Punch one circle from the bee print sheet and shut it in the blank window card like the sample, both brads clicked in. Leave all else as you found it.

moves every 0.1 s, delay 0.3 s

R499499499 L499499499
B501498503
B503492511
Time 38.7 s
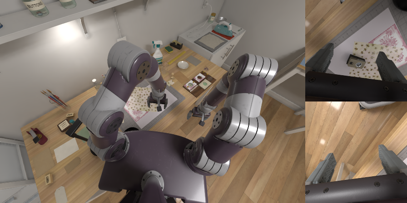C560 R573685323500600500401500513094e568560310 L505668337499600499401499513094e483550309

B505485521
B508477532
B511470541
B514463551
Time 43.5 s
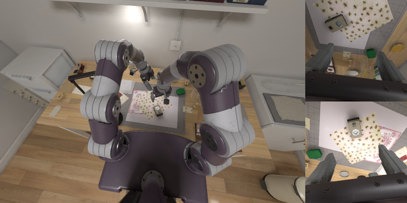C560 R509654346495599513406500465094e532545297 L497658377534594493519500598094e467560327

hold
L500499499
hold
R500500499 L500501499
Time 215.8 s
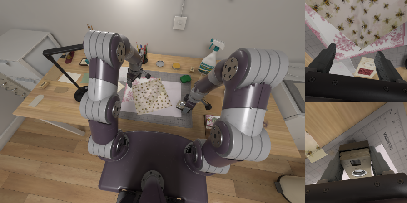C560 R552664332495600503448500415056e553546297 L467654378483598514437500422092e466550321

R496499493 L518501489497531499500
L518501489498531498500
L519501488498531499500
L519501488497531500500
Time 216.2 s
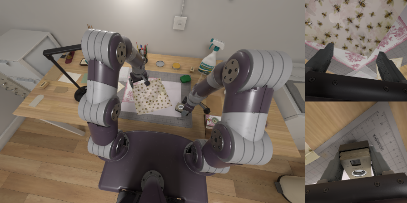C560 R550664328495600504446500416056e551545295 L475654373492598517408499460094e467547317

L518501488497530500500
L518502488497531500500
L517502487497531500500
L517502488498531501500
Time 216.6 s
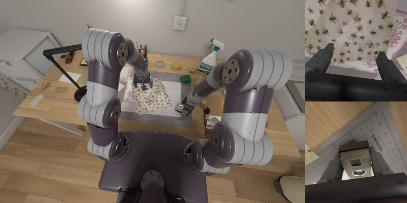C560 R550664327495600503446500416056e551545295 L482654369499599516400499501094e469546315

L518503488498531501500
L517503488498531501500
L516503487498531501500
L516504487498531502500
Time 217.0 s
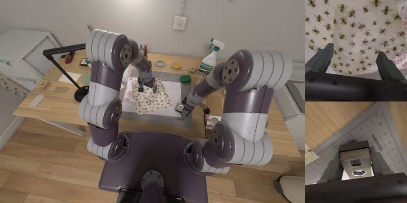C560 R550664327495600503446500416056e551545295 L491656363505599510415499552094e471546314

L517504488499530502500
L517504488499530502500
L517505488499531502500
L516505488499531502500
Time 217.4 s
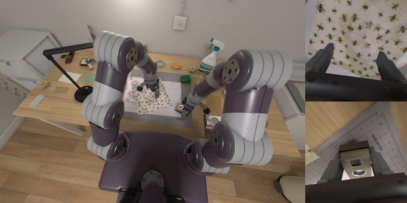C560 R550664327495600503446500416056e551545295 L499658358506600504448500585094e475547314

L516505488500530502500
L516505488500531502500
L516506489501531503500
L515506490501528502500
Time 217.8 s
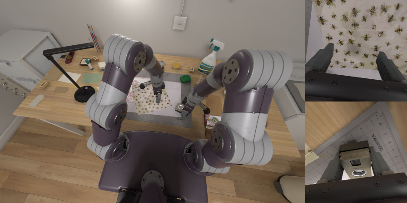C560 R550664327495600503446500416056e551545295 L506660353503600500493500600094e480549314

L509503493500517501500
L502500497500506500500
hold
hold
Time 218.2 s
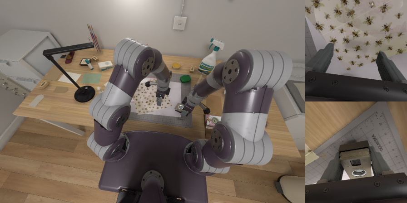C560 R550664327495600503446500416056e551545295 L513663349500600500536500593094e486551313

hold
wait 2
R498498500
hold
R499499499
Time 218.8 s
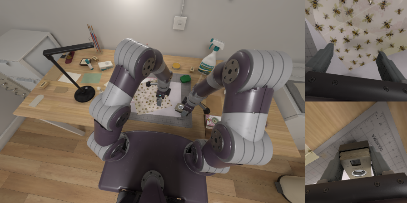C560 R550664327495600503446500416056e551545295 L513663349500600500538500593094e486551313

hold
hold
L503506499500503500500
L506512499500507500500
L507513499500507500500
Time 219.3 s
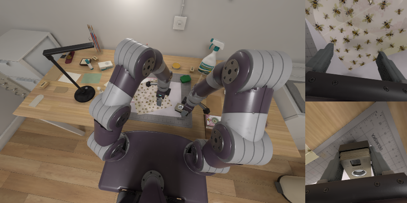C560 R549664327495600503446500416056e551545295 L513663349500600500538500593094e486551313

L505512498500506500500
L502510499
L500508500
L499506499
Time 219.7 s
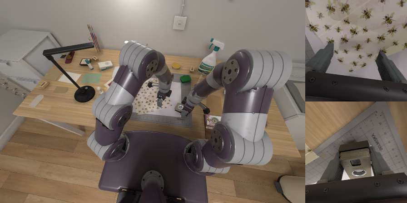C560 R549664327495600503446500416056e551545295 L515667349500600500544500590094e489555315

L499504499
hold
L500500499
hold
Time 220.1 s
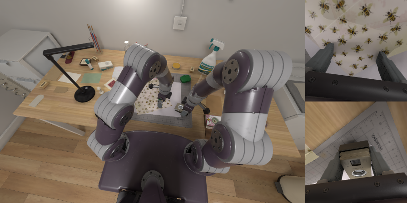C560 R549664327495600503446500416056e551545295 L516671349500600500547500588094e491557316

hold
hold
L499501500
L499502500
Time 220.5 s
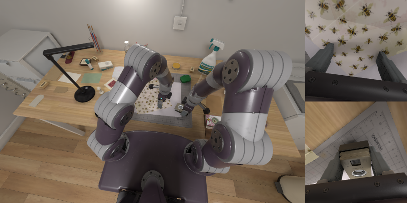C560 R549664327495600503446500416056e551545295 L516672348500600500547501588094e491557317

L500503499
hold
hold
L499504499501500499492
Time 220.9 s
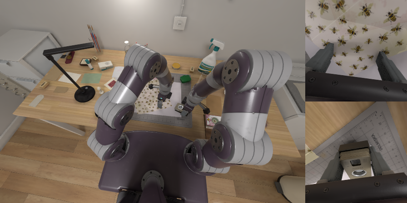C560 R549664328495600503446500416056e551545295 L516672349500600500547501588094e491558317

hold
L500503500
hold
hold
hold
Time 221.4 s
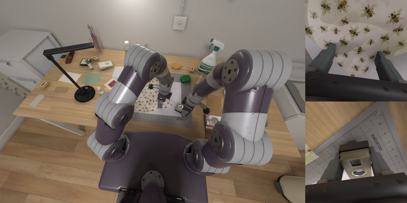C560 R549664328495600503446500416056e551545295 L516672349500600500547501588086e491558317

L500504500
R500499500 L500503500499500496500
L499502500495500490500
L499502500493500485500
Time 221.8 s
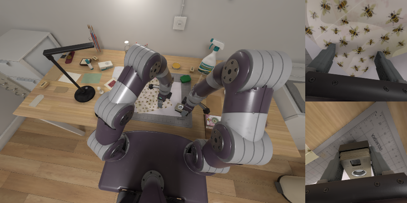C560 R549664328495600503446500416056e551545295 L516672349500600500547501588086e491558317

L499503500492500484500
L499503500492501484500
L499503500493501484500
L499504500493500484500
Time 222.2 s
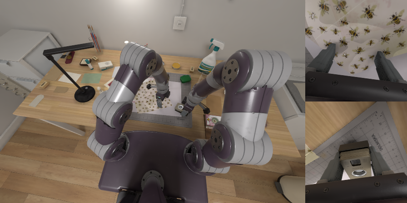C560 R549664328495600503446500416056e551545295 L516671349512599493547501588086e487557320

L499504501492500484496
L499504500493500484500
L499505500493500484500
L499505500495500488500
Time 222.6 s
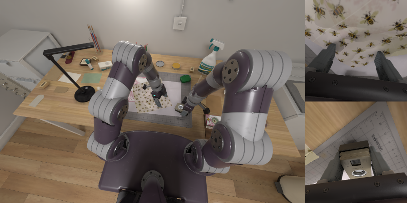C560 R549664328495600503446500416056e551545295 L516671349534592481547501588086e480560325

hold
hold
hold
hold
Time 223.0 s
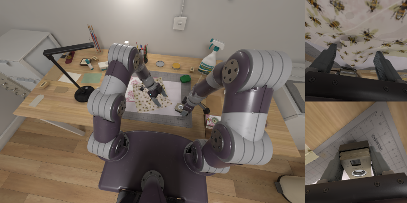C560 R550664328495600503446500416056e551545295 L515670349552580471547501588082e474565331

hold
L499505500
R499500501500500501500
R498503504501499503500
R497505505503499504500 L499505500501501500500
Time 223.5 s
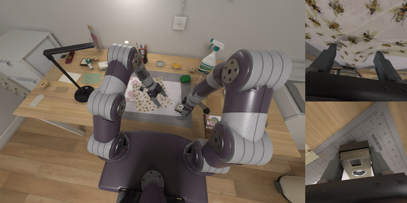C560 R550664328495600503446500416056e551545295 L515670349553580471547501588082e473565331

R497505506503498504500
R497505506503498504500
R498505506503498504500
R499504505503499503500
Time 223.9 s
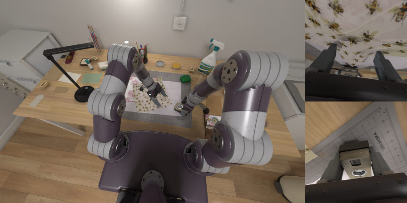C560 R549666329491599505447500415056e552546296 L515670349553579470548501588082e473565331

hold
R499499500
hold
hold
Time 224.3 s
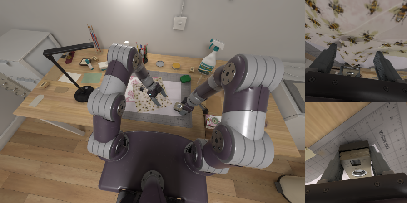C560 R548669332486599508449500414056e553549297 L515670349553579470548501588082e473565331

R498499500
R497499501
R497499501499499500500
R498498501
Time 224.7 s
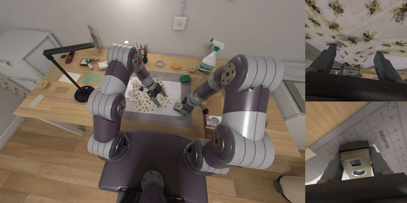C560 R548668332486599509449500414056e553549297 L515670349553579470548501588082e473565331

R498498501
R498499500
R498499500
hold
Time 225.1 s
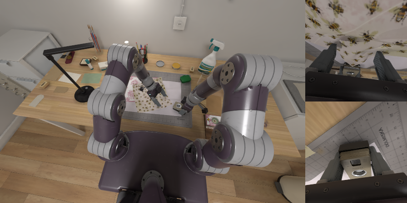C560 R547668332486599508450500414056e553549298 L515670349553579470548501588082e473565331

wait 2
R499499501
R498499501
R498499501
hold
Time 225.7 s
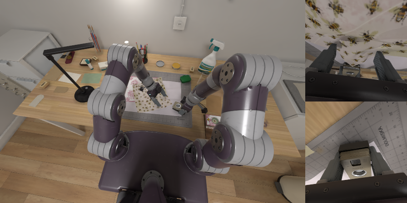C560 R547668332486599508450500414056e552549298 L515670349553579470548501588082e473565331

R499499500
hold
hold
R498499500
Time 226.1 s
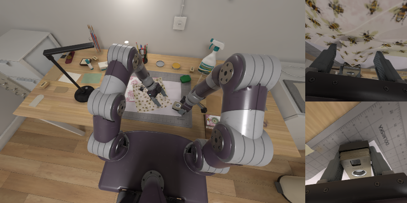C560 R546668333486599508450500414056e552549298 L515670349553579470548501588082e473565331

R497499501
R497499501
R497498501
hold
R499499500
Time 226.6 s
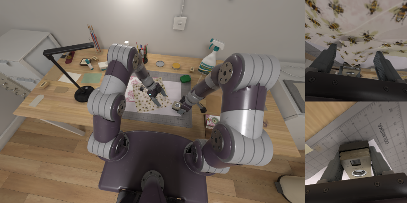C560 R545668333486599508450500414056e552549298 L515670349553579470548501588082e473565331

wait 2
R499499500501501501500
R498499501
R498499501500500500500
R499499500
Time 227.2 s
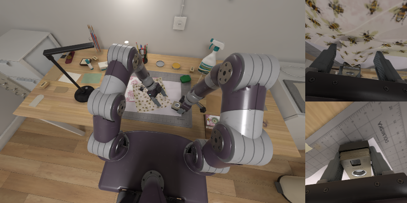C560 R545668333486599508450500414056e551549298 L515670349553579470548501588082e473565331

hold
hold
R499499500
R498499501
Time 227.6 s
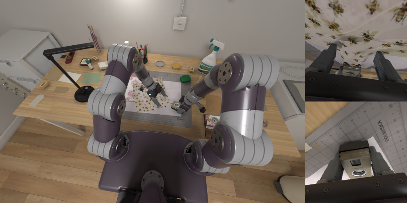C560 R544668333485599508449500414056e551549298 L515670349553579470548501588082e473565331

hold
hold
hold
R502499498499500497500
R503499498497500495500
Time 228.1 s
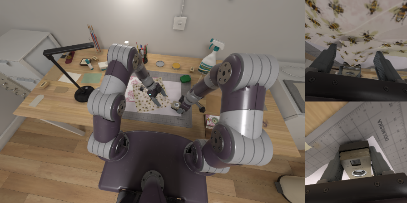C560 R544668334485599508449500414056e551549298 L515670349553579470548501588082e473565331

hold
R501500500
hold
hold
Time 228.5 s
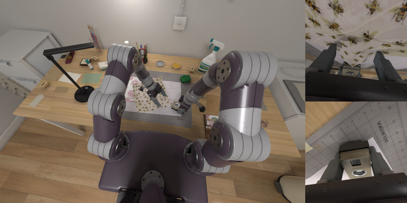C560 R545668333489599506449500414056e550548299 L515670349553579470548501588082e473565332

R498499500500500499500 L499504499
R498499501
R498500501
R497500501 L500505499
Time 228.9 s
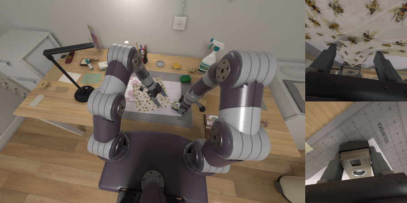C560 R545668333490599506449500414056e550548300 L515670349553579470548501588082e473565331

hold
R498499500 L499504499
hold
R499499500
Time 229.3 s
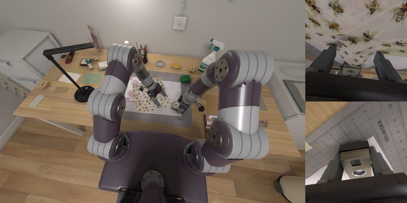C560 R544668334490599506449500414056e550548300 L515670349553579470548501588082e473565331

L500505499
hold
L499504499
hold
R501499499
R502498499 L500505499
hold
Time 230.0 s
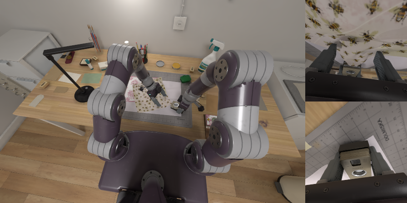C560 R543668334490599506449500414056e549548300 L515670349553579470548501588082e473565331

R500499499 L499504499
hold
L500504499
hold
hold
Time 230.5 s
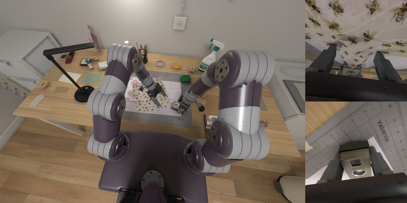C560 R544668333490599506449500414056e550548300 L515670349553579470548501588082e473565331

R500498500500500499500
R499498500499500498500
R499497500498500497500
R499497500498500496500
R499497499498499496500
R499497499498500496500
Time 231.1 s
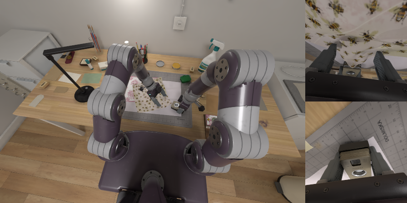C560 R544668333491599505449500414056e549548300 L515670349553580470548501588082e473565331

R499497500498500497500
R500497500498500497500
R500497500498500496500
R499497500498500496500
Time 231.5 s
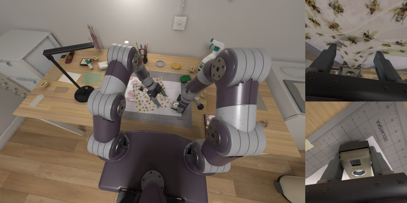C560 R544667333498600502449500414056e547547301 L515670349553580470548501588082e473565331

hold
R500499500499500499500
hold
hold
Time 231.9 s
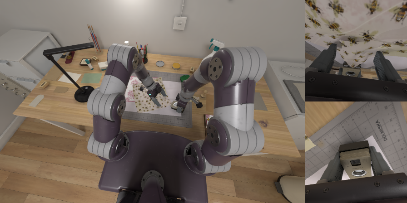C560 R544666334502600499450500414056e545547301 L515670349553580470548501588082e473565331

R499498500500500499500
R499497500499499497500
R499497500498499496500
R500497500498500496500
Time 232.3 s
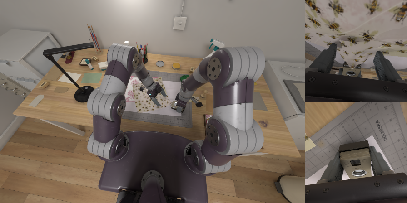C560 R544666334504600498449500414056e545547302 L515670349553580470548501588082e473565331

R500497500498500496500
R499498500498499496500
hold
hold
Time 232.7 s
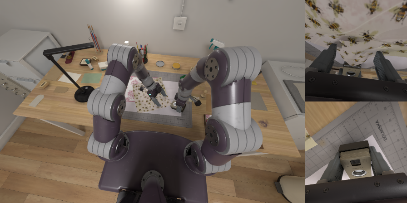C560 R544665334509599495450501413056e543548302 L515670349553580470548501588082e473565331

hold
R499499500
R498500500
R498500500500500501500
R498500500
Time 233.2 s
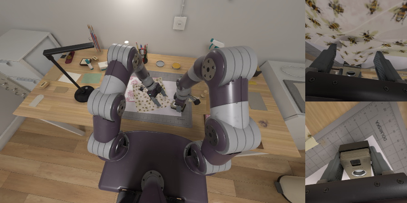C560 R543664334513599494451501413056e542548302 L515670349553580470548501588082e473565331

R499500500
hold
hold
R499499500
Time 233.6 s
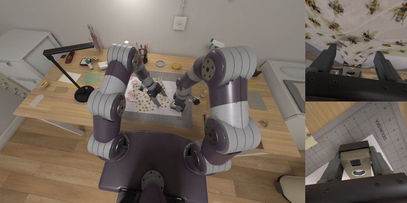C560 R543665334512599494451500413056e542548303 L515670349553580470548501588082e473565331

R498500501
R498500501
R498500500
hold
hold
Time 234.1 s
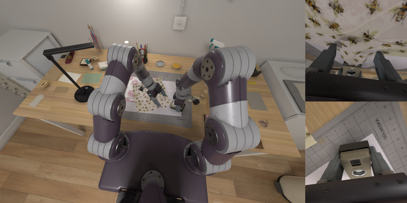C560 R542665335512599494451500413056e542549303 L515670349553580470548501588082e473565331

hold
L500504499501500500512
hold
hold
hold
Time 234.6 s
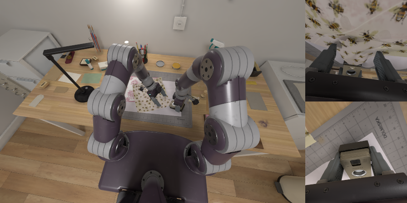C560 R542665335512599494451500413056e541549303 L515670349553580470548501588082e473565331

L500503498
L499499499
L499493499
L500485499
